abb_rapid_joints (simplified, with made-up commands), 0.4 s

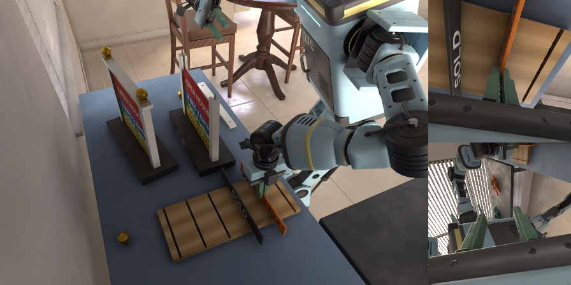R joints 104 41 -76 99 -34 68 -162, 420 -41 345, -42 82 -40, 26 -31 -91, 44. L joints 115 76 -123 121 73 -70 -25, 359 401 45, -2 9 -100, -96 -28 -1, 4. Torso joints 456. Base. Camera 564 902 761, -9 -71 -70, -99 12 0
T_ROB_R: MoveAbsJ [104.1,40.8,-75.5,98.6,-34.2,68.1,-161.8], v10, fine, tool0;
T_ROB_R: g_MoveTo 44.3;
T_ROB_L: MoveAbsJ [115.1,75.5,-122.7,120.5,73.2,-69.8,-25.3], v10, fine, tool0;
T_ROB_L: g_MoveTo 3.8;
Set_torso [456.4];
Set_base [0.0,0.0,0.0];

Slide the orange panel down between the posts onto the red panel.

T_ROB_R: MoveAbsJ [103.8,40.8,-75.6,98.5,-34.2,68.2,-162.0], v10, fine, tool0;
T_ROB_L: MoveAbsJ [121.0,75.8,-122.8,123.0,77.1,-74.3,-25.0], v100, fine, tool0;
T_ROB_L: g_MoveTo 0.0;
Set_torso [457.4];
